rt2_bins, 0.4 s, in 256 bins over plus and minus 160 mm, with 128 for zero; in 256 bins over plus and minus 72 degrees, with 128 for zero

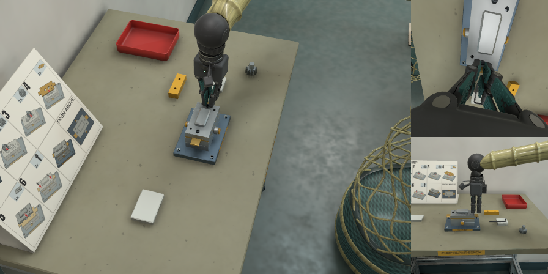R 830 12 97, 0 0 -100, 89 -46 0, 8. Camera 931 1039 1132, -6 -65 -76, -100 8 0

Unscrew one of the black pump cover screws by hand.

0 141 128 128 128 128 207 255
